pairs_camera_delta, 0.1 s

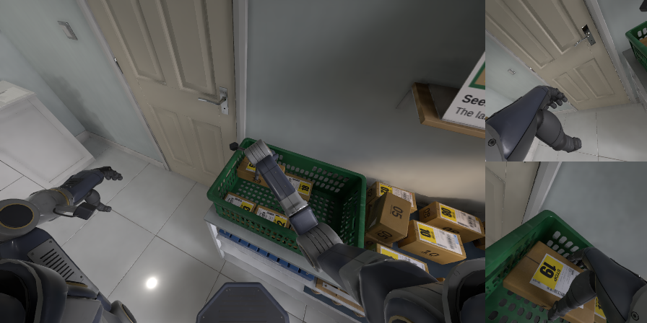R 84 26 784, 0 65 76, 43 -69 59, 96, tips 15 -14 122, 21 105 124, 4 103 126, -13 103 122, -28 100 105. L -387 92 535, 0 44 90, 1 90 -44, 79, tips 15 0 124, 21 -94 125, 4 -94 125, -13 -94 122, -28 -95 107. Base. Head 0 50. Camera 749, 0 -64 -77

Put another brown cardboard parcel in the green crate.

R: position x=+1 y=+4 z=+4 rotation rx=+0.1 ry=-0.1 rz=+0.2 grip=-8 thumb thumb_x=+0 thumb_y=+28 thumb_z=+5 index index_x=-1 index_y=-12 index_z=+3 middle middle_x=+0 middle_y=-7 middle_z=+0 ring ring_x=+0 ring_y=-4 ring_z=+1 little little_x=+0 little_y=+0 little_z=+0 | L: position x=+0 y=+0 z=+0 grip=-1 thumb thumb_x=+0 thumb_y=+0 thumb_z=+0 index index_x=+0 index_y=+0 index_z=+0 middle middle_x=+0 middle_y=+1 middle_z=+0 ring ring_x=+0 ring_y=+0 ring_z=+0 little little_x=+0 little_y=-1 little_z=+0 | base forward=+0 left=+0 turn_left=+0.0
